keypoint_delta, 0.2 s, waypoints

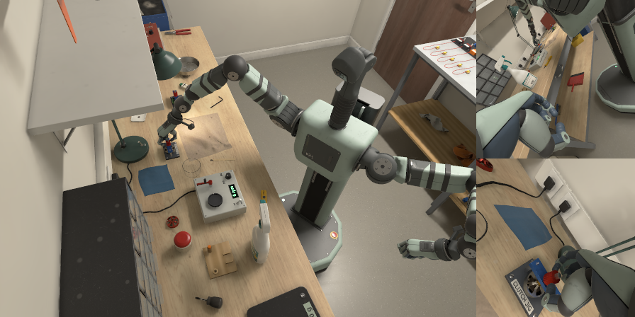R -291 1056 917, 0 100 1, -88 0 -47, 11, tips 12 23 90, 19 56 92, 6 38 59, -9 35 53. L 583 1000 390, 0 100 1, 94 0 -35, 6, tips 14 -26 90, 15 -53 92, 5 -36 63, -9 -34 56. Base. Camera 1115, 2 79 62, 100 -2 0

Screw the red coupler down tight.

R500500500495500497504499502t492504500i506495500m500500499r500500500 L500500500495500502504500498t500500500i500500500m500500499r500500500 B500500500
